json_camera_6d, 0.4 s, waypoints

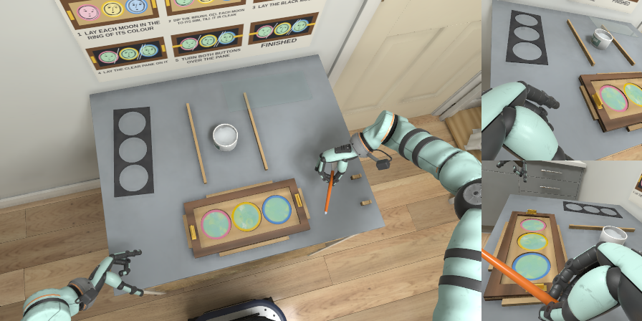R 221 51 938, -17 81 57, -96 -25 8, 1, tips 11 19 106, 17 33 95, 5 33 92. L -233 254 820, 81 25 54, 23 70 -67, 61, tips 13 11 103, 13 -89 104, 5 -37 63. Base. Camera 980, 6 -36 -93
{"right": {"position": [0.221, 0.051, 0.938], "rotation": [-0.206, 0.533, -0.820, -0.964, -0.254, 0.078], "gripper": 0.001, "thumb": [0.011, 0.019, 0.106], "index": [0.017, 0.033, 0.095], "middle": [0.005, 0.033, 0.092]}, "left": {"position": [-0.233, 0.254, 0.820], "rotation": [0.547, -0.664, -0.510, 0.227, 0.704, -0.673], "gripper": 0.061, "thumb": [0.013, 0.011, 0.103], "index": [0.013, -0.089, 0.104], "middle": [0.005, -0.037, 0.063]}, "base": [0.000, 0.000, 0.000]}

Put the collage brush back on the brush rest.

{"right": {"position": [0.267, 0.053, 0.957], "rotation": [0.083, 0.731, -0.678, -0.988, 0.150, 0.040], "gripper": 0.000, "thumb": [0.012, 0.033, 0.103], "index": [0.016, 0.029, 0.092], "middle": [0.005, 0.030, 0.089]}, "left": {"position": [-0.233, 0.254, 0.819], "rotation": [0.547, -0.663, -0.510, 0.227, 0.704, -0.673], "gripper": 0.061, "thumb": [0.013, 0.011, 0.103], "index": [0.013, -0.090, 0.103], "middle": [0.005, -0.037, 0.062]}, "base": [0.000, 0.000, 0.000]}
